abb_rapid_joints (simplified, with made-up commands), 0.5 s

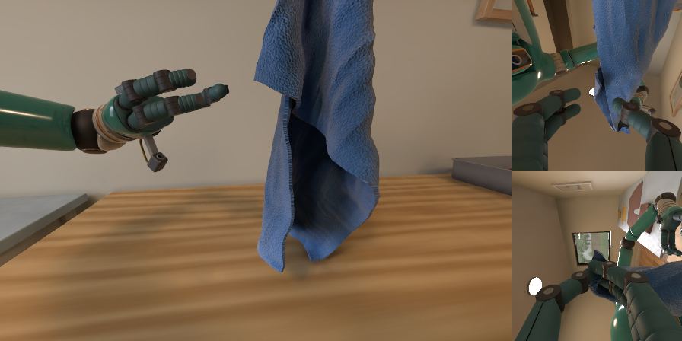R joints 65 55 -5 90 -37 74 -44, 453 -140 510, -12 99 3, 1 3 -100, 0, tips 0 -8 145, 12 -3 144, -12 7 149. L joints 79 49 -76 76 10 80 -23, 435 12 289, -48 -85 23, 88 -47 9, 41, tips 0 29 145, 12 -29 146, -12 -29 146. Torso joints 468. Base. Head -9 17. Camera 200 -14 263, 94 -14 -30, -15 -99 0
T_ROB_R: MoveAbsJ [65.0,55.0,-5.0,90.2,-37.3,74.1,-44.0], v10, fine, tool0;
T_ROB_R: g_MoveTo 0.0;
T_ROB_R: Set_thumb [0.0,-8.0,145.5];
T_ROB_R: Set_index [11.5,-2.9,143.7];
T_ROB_R: Set_middle [-11.5,7.4,148.5];
T_ROB_L: MoveAbsJ [79.3,48.6,-76.1,75.6,10.1,79.8,-23.3], v10, fine, tool0;
T_ROB_L: g_MoveTo 41.1;
T_ROB_L: Set_thumb [0.0,29.0,144.7];
T_ROB_L: Set_index [11.5,-29.1,145.9];
T_ROB_L: Set_middle [-11.5,-29.1,145.9];
Set_torso [468.3];
Set_base [0.0,0.0,0.0];
Set_head [-8.5,17.3];

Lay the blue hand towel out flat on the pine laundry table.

T_ROB_R: MoveAbsJ [65.2,55.1,-4.9,90.3,-37.3,74.0,-43.9], v10, fine, tool0;
T_ROB_R: Set_thumb [0.0,4.6,139.4];
T_ROB_R: Set_index [11.5,-6.4,141.9];
T_ROB_R: Set_middle [-11.5,-7.1,141.7];
T_ROB_L: MoveAbsJ [79.8,45.2,-76.3,78.0,10.6,78.0,-26.5], v80, fine, tool0;
T_ROB_L: g_MoveTo 39.8;
T_ROB_L: Set_thumb [0.0,28.1,144.8];
T_ROB_L: Set_index [11.5,-27.9,147.3];
T_ROB_L: Set_middle [-11.5,-27.9,147.2];
Set_base [0.0,0.1,0.0];
Set_head [-8.4,17.4];
